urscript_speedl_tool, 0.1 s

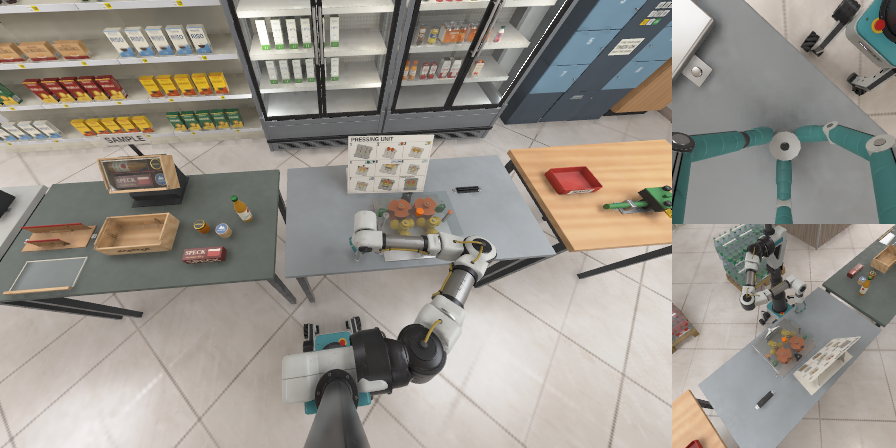R 103 986 388, 0 100 0, -96 0 -27, 24, tips 0 -18 198, 16 9 199, -16 9 199. Base. Camera 1013, 0 87 48, 100 0 0

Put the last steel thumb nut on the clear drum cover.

speedl(in_tool([-0.010, -0.079, -0.211, -0.01, 0.00, -0.33]), a=5)
rq_move(242)
set_thumb([0.000, 0.000, 0.000])
set_index([0.000, 0.000, 0.000])
set_middle([0.000, 0.000, 0.000])
set_base([0.000, 0.000, 0.00])
